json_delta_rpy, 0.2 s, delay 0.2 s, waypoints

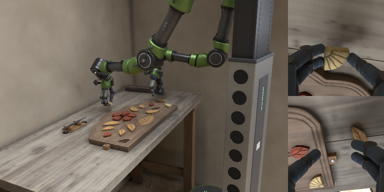R 469 -59 72, 1 0 -100, 15 -99 0, 48, tips 0 -33 145, 12 32 146, -12 32 147. L 630 192 48, 0 0 -100, 27 -96 0, 34, tips 0 26 145, 12 -25 146, -12 -25 146. Base. Camera -540 1275 560, 61 -74 -29, -78 -63 -3

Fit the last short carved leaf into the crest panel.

{"right": {"position": {"x": 2.2, "y": -58.4, "z": -12.3}, "rotation": {"roll": 0.3, "pitch": 0.7, "yaw": 17.5}, "grip": 0.39, "thumb": {"thumb_x": 0.0, "thumb_y": -0.6, "thumb_z": -0.2}, "index": {"index_x": 0.0, "index_y": -0.3, "index_z": 0.0}, "middle": {"middle_x": 0.0, "middle_y": 0.4, "middle_z": -0.9}}, "left": {"position": {"x": -94.8, "y": 69.0, "z": 32.1}, "rotation": {"roll": -0.1, "pitch": 0.0, "yaw": 21.5}, "grip": 0.16, "thumb": {"thumb_x": 0.0, "thumb_y": -7.3, "thumb_z": -1.9}, "index": {"index_x": 0.0, "index_y": 5.1, "index_z": -1.6}, "middle": {"middle_x": 0.0, "middle_y": 5.9, "middle_z": -1.2}}, "base": {"forward": 0.4, "left": 0.0, "turn_left": 0.0}}
